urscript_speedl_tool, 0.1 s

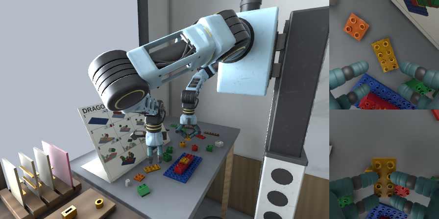R 120 373 814, 0 100 1, 100 0 -9, 14, tips 19 -15 109, 19 15 109, -19 15 109, -19 -15 109. L -41 378 606, 1 100 0, -12 0 99, 38, tips 19 27 112, 19 -27 112, -19 -28 112, -19 27 112. Base. Camera 421, 0 26 97, 100 0 0

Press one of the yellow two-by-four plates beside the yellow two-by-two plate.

speedl(in_tool([-0.258, 0.032, -0.016, 0.02, 0.00, 0.75]), a=5) # right
rq_move(255) # right
set_thumb([0.000, 0.000, 0.000]) # right
set_index([0.000, 0.000, 0.000]) # right
set_middle([0.000, 0.000, 0.000]) # right
set_ring([0.000, 0.000, 0.000]) # right
speedl(in_tool([0.037, 0.009, 0.033, 0.00, 0.05, -0.68]), a=5) # left
rq_move(167) # left
set_thumb([0.000, 0.000, 0.000]) # left
set_index([0.000, 0.000, 0.000]) # left
set_middle([0.000, 0.000, 0.000]) # left
set_ring([0.000, 0.000, 0.000]) # left
set_base([0.000, 0.000, 0.00])
